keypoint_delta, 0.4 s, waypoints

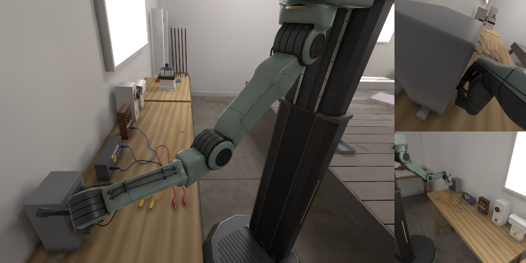R -316 588 429, -30 95 -2, -7 0 100, 0, tips 20 44 128, 24 68 132, 8 54 76, -14 51 68. Base. Camera 627, 2 49 87, 100 -4 0

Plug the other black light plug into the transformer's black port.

R502501500502501495501500504t507526483i506473480m500500501r500500500
